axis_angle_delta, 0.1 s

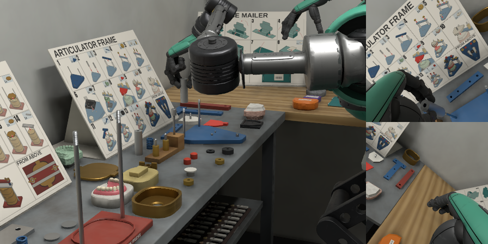R 327 -498 231, 0 0 -100, 100 0 0, 96, tips 15 -12 123, 21 106 124, 4 106 125, -13 107 122, -28 104 102. L 542 -32 161, 0 0 -100, -100 2 0, 11, tips 15 -34 124, 24 -59 125, 6 -59 125, -10 -43 56, -22 -41 51. Base. Camera -33 1378 479, 37 -89 -27, -93 -38 -1

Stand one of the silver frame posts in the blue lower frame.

right position: 0.0 0.0 0.0
left position: 0.0 0.0 -0.2; gripper: 0.0; thumb: 0.0 -1.5 -0.5; index: -0.2 0.8 -0.3; middle: 0.0 0.6 -0.2; ring: 0.0 0.0 0.0; little: 0.1 0.1 0.1
base: 0.0 0.0 0.0
